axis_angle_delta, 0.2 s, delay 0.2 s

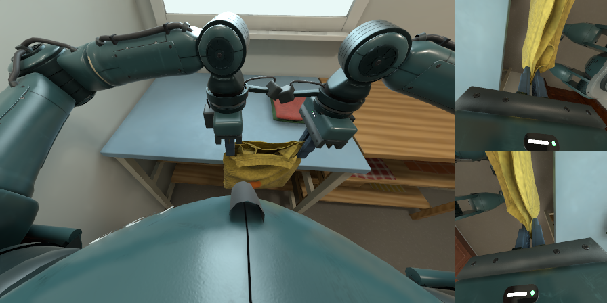R 344 -151 190, -3 6 -100, 100 8 -3, 6. L 333 20 195, -4 -5 -100, -100 -7 4, 7. Base. Head 5 52. Camera 104 7 476, 61 5 -79, 9 -100 0

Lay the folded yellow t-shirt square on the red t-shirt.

right position: 0.2 0.4 -0.8; rotation: 0.27 0.33 0.90 1.7; gripper: 0.5
left position: -0.3 0.4 -0.7; rotation: -0.03 0.32 0.95 1.6; gripper: 0.6
base: 0.0 0.0 0.0
